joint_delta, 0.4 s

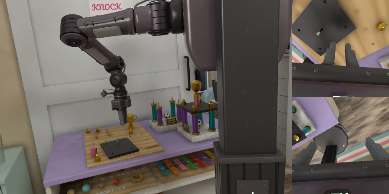R joints 120 46 -113 121 -79 18 163, 407 -176 336, 0 0 -100, 0 -100 0, 110. L joints 91 95 -121 111 -61 -11 -2, 302 450 122, 0 0 -100, 97 -25 0, 20. Torso joints 815. Base. Camera -740 181 459, 97 14 -21, 12 -99 -9

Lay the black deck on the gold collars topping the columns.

R499499499497500500498500 L448582484503567490350500 B500500500
